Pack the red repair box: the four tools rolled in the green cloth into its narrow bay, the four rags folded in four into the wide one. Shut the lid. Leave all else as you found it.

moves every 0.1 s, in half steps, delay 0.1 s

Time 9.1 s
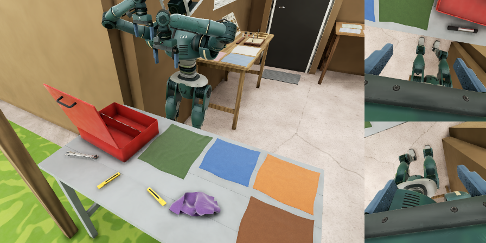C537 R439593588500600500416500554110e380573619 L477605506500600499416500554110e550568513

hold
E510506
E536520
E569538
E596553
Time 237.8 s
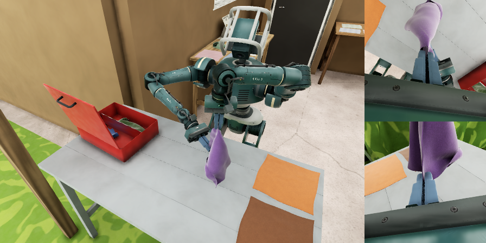C537 R526667420552532421418491443002e454628521 L531629408500600500401500511002e602587430

R468478503495504534500 L499508485500512500500
R465478502495504534500 L499506485500512500500
R468478503495504534500 L501506484500510500500
R468478503495504534500 L499506485498510501500
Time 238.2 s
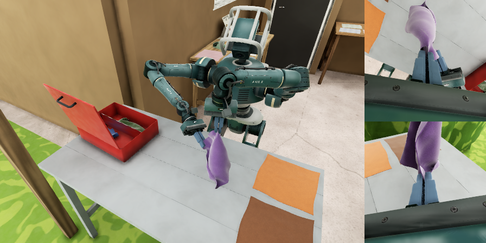C537 R519663421541540418422469446002e456613523 L531631405500600500402500519002e601589429

R465476502494504537500 L498506483498512501500
R467476501496504536500 L498506483500512500500
R469476500498504535500 L499506485500512500500
R468476499498504535500 L499506485500512500500
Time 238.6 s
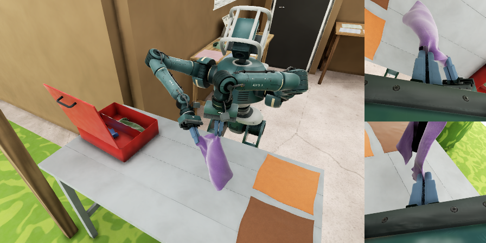C537 R512657421527547416432448449002e462599525 L531632402500600500404500528002e600591428

R468474499499502534500 L499506485500512500500
R469472496502500535500 L497508486500512500500
R471470492505500536500 L495510487500512500500
R472470490507502535500 L495508487498512501500
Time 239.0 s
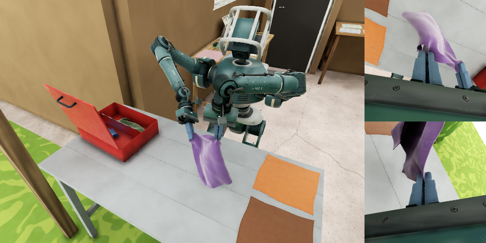C537 R505652420514553416447432449002e474583525 L530634399500600500407500536002e598593427

R472470490508500534500e588430493 L495508487498512501500
R472470490508500529500e568452497 L495508489500512500500
R478474491508500525500e540476500 L495508489500510500500
R478476491509500527500e524486499 L495506489500510500500
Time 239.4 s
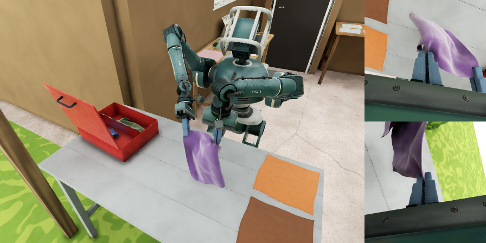C537 R499646418501559420462426445002e488572525 L530636396500600500410500544002e596595426

R477474489509500531500e526486498 L495506489500510500500
R477470489510498533500e523488497 L495508489500512500500
R475468490510498533500e505498497 L495510487500512500500
R478472491509498527500e492504497 L495508489498510501500
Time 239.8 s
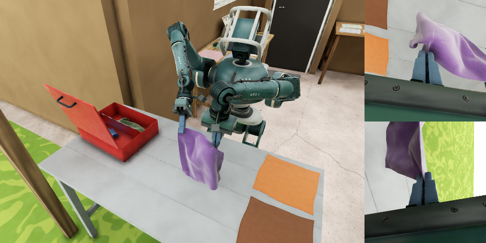C537 R494639416487563424481423439002e491570524 L528637393500600501414500552002e594597426

R487486496506498515500e494504496 L497504495498506501500
Re499502498
hold
hold
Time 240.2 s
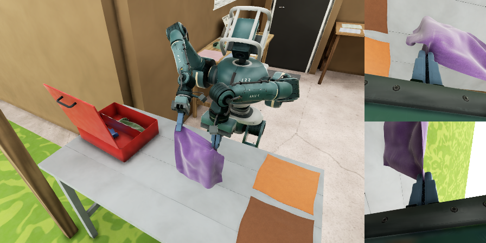C537 R492637415484564425486423437002e491571524 L528638393500600500416500554002e594598426

hold
hold
hold
hold
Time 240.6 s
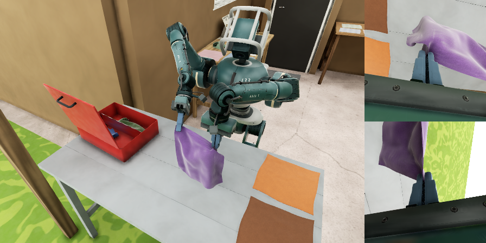C537 R492637415484564425486423437002e491571524 L528638393500600500416500554002e594597426

hold
hold
hold
hold
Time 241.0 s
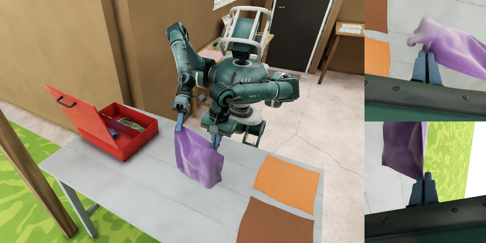C537 R492637415484564425486423437002e491571524 L528638393500600500416500554002e594597426

hold
hold
hold
hold
